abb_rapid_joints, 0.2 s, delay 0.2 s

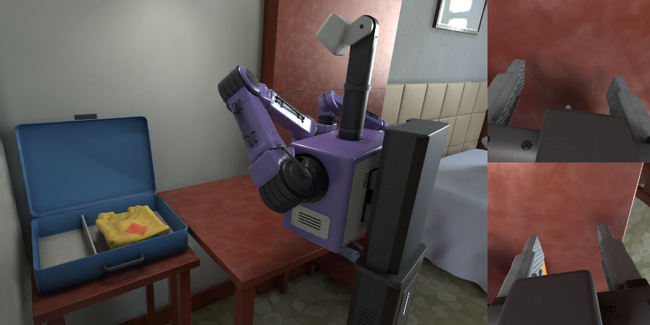R joints 147 99 59 135 -15 -151 103, 321 -361 222, 0 0 -100, 0 -100 0, 60. L joints 135 -5 73 109 -29 -72 145, 272 -111 157, 0 0 -100, 48 -88 0, 90. Torso joints 620. Base. Camera -304 789 587, 65 -69 -32, -72 -69 4
T_ROB_R: MoveAbsJ [147.2,99.5,59.3,134.8,-14.7,-150.6,103.0], vmax, fine, tool0;
T_ROB_R: g_MoveTo 60.1;
T_ROB_L: MoveAbsJ [134.6,-5.2,72.8,108.7,-29.1,-72.1,144.6], vmax, fine, tool0;
T_ROB_L: g_MoveTo 89.5;
Set_torso [620.3];
Set_base [0.0,0.0,0.0];

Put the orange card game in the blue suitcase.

T_ROB_R: MoveAbsJ [147.1,99.6,59.5,134.9,-14.4,-150.8,103.2], vmax, fine, tool0;
T_ROB_L: MoveAbsJ [134.7,-5.2,72.8,108.8,-29.1,-72.1,144.7], vmax, fine, tool0;
Set_base [-0.8,0.0,-2.5];
